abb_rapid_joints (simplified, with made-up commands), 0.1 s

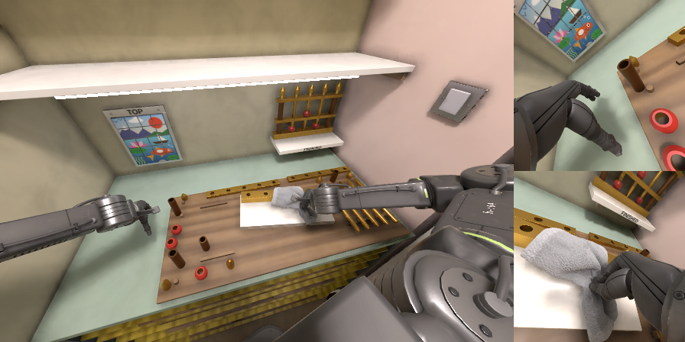R joints 92 89 -125 132 24 -65 114, 396 -376 58, 13 12 -98, 71 -70 0, 0, tips 13 36 104, 19 35 103, 5 48 106, -9 36 47, -18 35 43. L joints 98 34 -123 99 49 -50 87, 581 140 79, 0 0 -100, -100 0 0, 81, tips 13 11 103, 20 -89 104, 5 -90 105, -8 -34 56, -18 -33 50. Torso joints 734. Base. Camera 127 -38 592, 66 -34 -67, -46 -89 0
T_ROB_R: MoveAbsJ [92.0,88.8,-125.2,132.1,24.0,-65.1,114.4], v10, fine, tool0;
T_ROB_R: g_MoveTo 0.0;
T_ROB_R: Set_thumb [12.8,35.9,103.7];
T_ROB_R: Set_index [19.1,35.4,103.1];
T_ROB_R: Set_middle [5.0,47.6,105.5];
T_ROB_R: Set_ring [-8.6,36.3,47.0];
T_ROB_R: Set_little [-18.4,35.2,42.6];
T_ROB_L: MoveAbsJ [98.4,34.4,-123.3,99.1,49.4,-50.5,87.4], v10, fine, tool0;
T_ROB_L: g_MoveTo 80.6;
T_ROB_L: Set_thumb [12.7,10.6,103.2];
T_ROB_L: Set_index [19.9,-88.9,104.3];
T_ROB_L: Set_middle [5.3,-89.5,105.2];
T_ROB_L: Set_ring [-8.3,-33.9,55.8];
T_ROB_L: Set_little [-17.6,-33.2,50.2];
Set_torso [734.4];
Set_base [0.0,0.0,0.0];

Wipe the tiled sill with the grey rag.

T_ROB_R: MoveAbsJ [90.6,93.1,-125.7,134.9,21.3,-64.7,113.8], v200, fine, tool0;
T_ROB_R: g_MoveTo 0.4;
T_ROB_R: Set_thumb [21.7,80.2,65.2];
T_ROB_R: Set_index [9.2,15.0,87.9];
T_ROB_R: Set_middle [2.6,19.6,86.1];
T_ROB_R: Set_ring [-8.7,36.5,46.9];
T_ROB_R: Set_little [-17.9,34.4,43.2];
T_ROB_L: MoveAbsJ [98.4,34.3,-123.3,98.9,49.5,-50.5,87.3], v10, fine, tool0;
T_ROB_L: Set_thumb [12.7,10.3,103.3];
T_ROB_L: Set_index [19.9,-89.0,104.3];
T_ROB_L: Set_middle [4.8,-89.6,105.2];
T_ROB_L: Set_ring [-8.4,-34.0,55.6];
T_ROB_L: Set_little [-17.7,-33.0,50.5];
